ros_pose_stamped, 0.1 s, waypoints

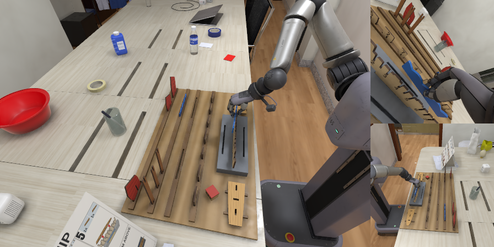R 430 -97 153, 4 -6 -100, 100 -8 4, 0, tips 13 32 105, 20 46 105, 5 45 106, -9 36 47. Base. Camera 536 488 711, 12 -68 -73, -99 -12 -5
pose: {position: {x: 0.4302, y: -0.0969, z: 0.1528}, orientation: {x: 0.735, y: 0.677, z: -0.005, w: 0.035}}
gripper: {position: 0.0003}
thumb: {thumb_x: 0.0127, thumb_y: 0.0325, thumb_z: 0.1051}
index: {index_x: 0.0201, index_y: 0.0461, index_z: 0.1051}
middle: {middle_x: 0.0051, middle_y: 0.0447, middle_z: 0.1059}
ring: {ring_x: -0.0086, ring_y: 0.0356, ring_z: 0.0470}
base: {forward: 0.0000, left: 0.0000, turn_left: 0.000}

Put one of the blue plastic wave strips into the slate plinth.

pose: {position: {x: 0.4014, y: -0.0698, z: 0.1449}, orientation: {x: 0.737, y: 0.676, z: 0.000, w: -0.001}}
gripper: {position: 0.0001}
thumb: {thumb_x: 0.0134, thumb_y: 0.0464, thumb_z: 0.0997}
index: {index_x: 0.0190, index_y: 0.0419, index_z: 0.1035}
middle: {middle_x: 0.0045, middle_y: 0.0363, middle_z: 0.1018}
ring: {ring_x: -0.0086, ring_y: 0.0356, ring_z: 0.0469}
base: {forward: 0.0004, left: -0.0005, turn_left: 0.000}
